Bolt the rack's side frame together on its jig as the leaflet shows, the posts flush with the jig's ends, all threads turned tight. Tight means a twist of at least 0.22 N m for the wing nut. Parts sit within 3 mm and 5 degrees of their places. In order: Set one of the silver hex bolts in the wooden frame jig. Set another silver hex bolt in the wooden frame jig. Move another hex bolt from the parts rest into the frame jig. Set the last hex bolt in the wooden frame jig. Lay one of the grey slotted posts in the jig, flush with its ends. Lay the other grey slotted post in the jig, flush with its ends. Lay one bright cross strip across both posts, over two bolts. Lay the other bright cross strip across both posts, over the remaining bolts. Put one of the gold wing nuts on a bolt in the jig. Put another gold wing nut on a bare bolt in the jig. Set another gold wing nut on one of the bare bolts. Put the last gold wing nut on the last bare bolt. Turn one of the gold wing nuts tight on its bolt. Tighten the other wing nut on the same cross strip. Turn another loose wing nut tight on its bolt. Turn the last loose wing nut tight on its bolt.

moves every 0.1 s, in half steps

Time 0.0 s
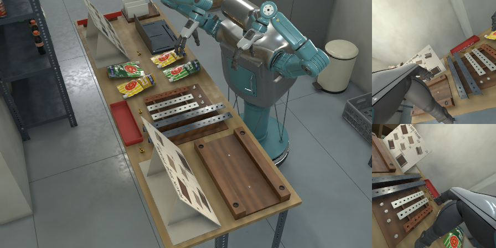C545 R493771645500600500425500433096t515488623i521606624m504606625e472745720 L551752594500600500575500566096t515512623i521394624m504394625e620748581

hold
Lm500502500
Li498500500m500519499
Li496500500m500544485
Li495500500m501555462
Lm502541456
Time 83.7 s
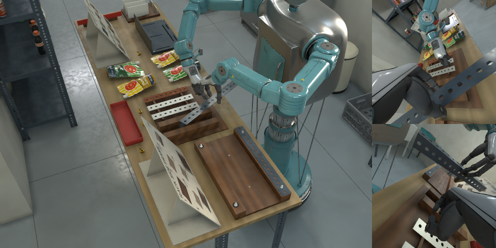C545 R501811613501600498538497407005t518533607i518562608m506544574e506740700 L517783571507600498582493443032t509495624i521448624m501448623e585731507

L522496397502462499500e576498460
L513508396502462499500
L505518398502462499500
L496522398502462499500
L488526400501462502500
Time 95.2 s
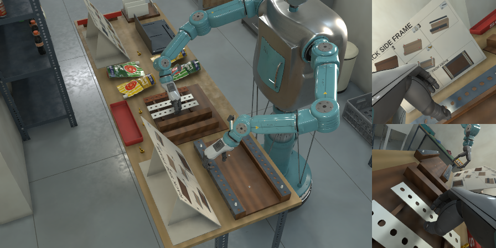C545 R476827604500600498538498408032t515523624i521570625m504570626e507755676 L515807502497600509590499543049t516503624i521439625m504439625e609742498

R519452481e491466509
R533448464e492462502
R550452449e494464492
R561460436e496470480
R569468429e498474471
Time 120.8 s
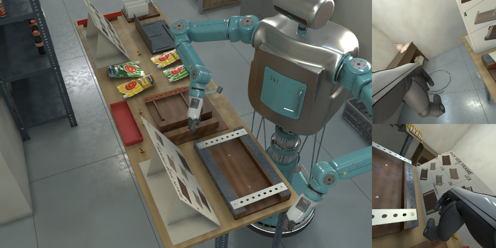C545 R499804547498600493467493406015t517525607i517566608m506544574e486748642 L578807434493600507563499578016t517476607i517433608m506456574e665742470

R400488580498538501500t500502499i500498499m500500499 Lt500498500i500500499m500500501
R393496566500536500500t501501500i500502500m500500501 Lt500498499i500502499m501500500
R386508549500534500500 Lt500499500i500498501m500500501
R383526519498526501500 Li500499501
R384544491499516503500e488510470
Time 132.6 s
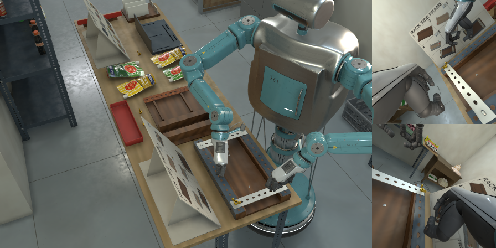C545 R524810492500600495486495401011t518529606i517566608m506543574e497754585 L572799466499600502590500543013t517473606i518433608m506457575e667739471

R449494618 L491516564497524499500
R449496618 L494516535499514498500
R450498615 L496516518500510500500
R460500591 L498510508
R471500565
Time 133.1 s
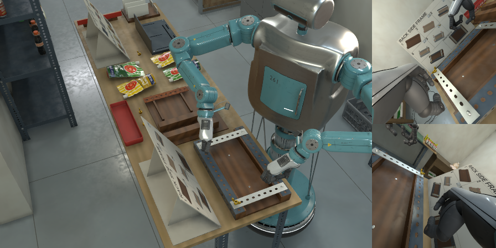C545 R510808523500600495487495401011t518529606i517566608m506543574e485752614 L571802476500600500595500530013t517473606i518433608m506457575e665741470

R483500541
R490500524
R495502512
hold
hold
hold
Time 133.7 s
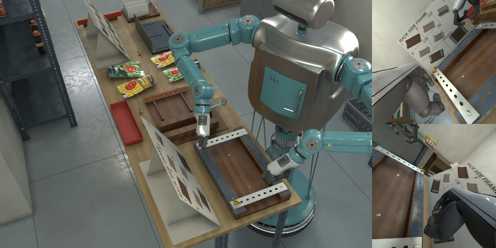C545 R508808528500600496487496401011t518529606i517566608m506543574e484751621 L571802475500600500595500530013t517473606i518433608m506457575e665741470

B499496497
B496486490
B492472480
B488459470
B485450463
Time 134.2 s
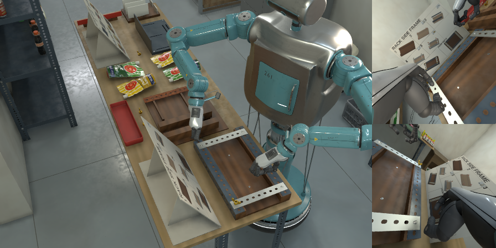C545 R501808539500600496482496402011t518529606i517566608m506543574e480751638 L562803484499600501597500526013t517473606i518433608m506457575e652741477

B483445460
B484446460
B485451463
L501500497 B488459470
L503500496500500500500 B491471479
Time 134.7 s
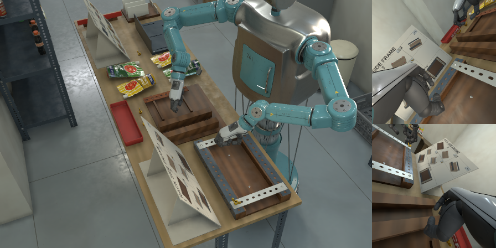C545 R478808586500600496467496406011t518529606i517566608m506543574e474751682 L529802522500600500599500511013t517473606i518433608m506457575e621741498

B496485489
B499493494
B500486489
B499471479
B497457470
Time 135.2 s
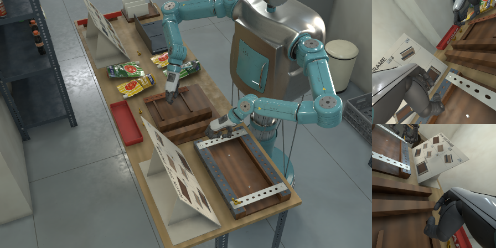C545 R472808599499600497462497407011t518529606i517566608m506543574e472751697 L520803533500600501600500505013t517473606i518433608m506457575e610741506

B496447463
B496443460
B496444460
R500500500 B496449464
B497458470
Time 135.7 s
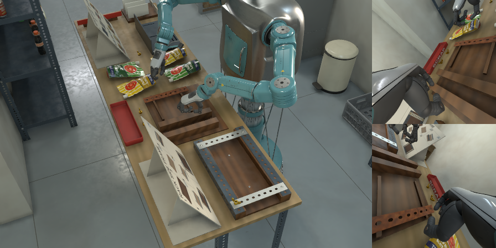C545 R454808645499600496449496414011t518529606i517566608m506543574e468751740 L491802572500600500600500491013t517473606i518433608m506457575e577741531

B498471479
B499487490
hold
hold
hold
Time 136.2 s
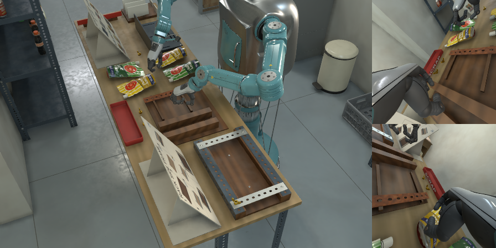C545 R451808656499600496446496416011t518529606i517566608m506543574e469751751 L485802582500600500599500487013t517473606i518433608m506457575e569740538

hold
hold
hold
L485506506498504501500t500501500i500499500
L467512515496508502500t500503500i500497500
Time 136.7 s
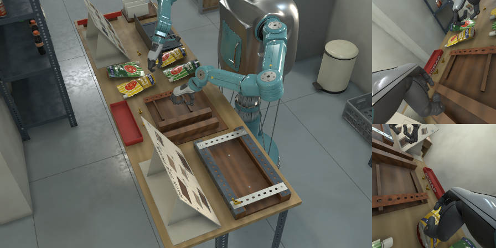C545 R451808656499600496446496416011t518529606i517566608m506543574e469751751 L484803582500600500599500486014t517473606i518433608m506457575e567741538

L451518524495512503500
L441522529493516504500
L424528536492520506500
L411534541490522507500
L404538544489524508500
